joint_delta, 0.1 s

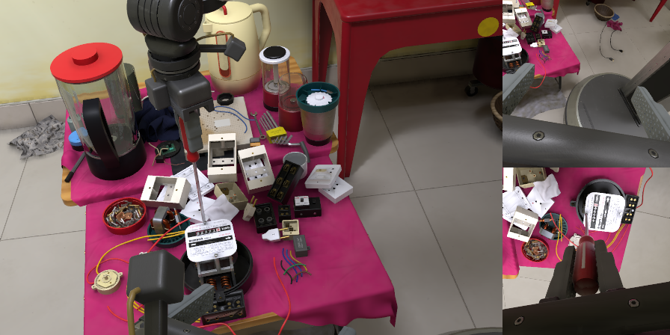R joints 14 16 13 69 -71 -78 29, 450 -381 288, 0 0 -100, -42 91 0, 20. L joints 59 28 -103 84 -37 33 -154, 369 45 428, -45 -74 -49, -87 50 5, 110. Torso joints 773. Camera 371 296 808, -1 -75 -66, -99 8 -9

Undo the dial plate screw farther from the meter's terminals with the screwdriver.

R520555398479463580330480
